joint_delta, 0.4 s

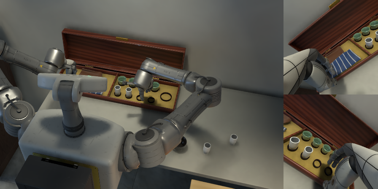R joints 77 45 -81 96 -132 66 -101, 657 -88 103, 0 0 -100, 100 -1 0, 45, tips 14 20 134, 26 82 135, 7 81 135, -11 44 71. L joints 98 74 -123 124 43 -44 95, 610 286 162, -9 -1 -100, -100 -1 9, 9, tips 17 -38 135, 24 -63 135, 6 -63 136, -11 -64 132. Torso joints 740. Base. Camera -555 -356 1382, 68 16 -72, 24 -97 2

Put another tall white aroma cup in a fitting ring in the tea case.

R479598492598489495517499t500499500i500501500m500500500r500500500 L500500500500500500500501t500500500i500500500m500500500r500500500 B500500500
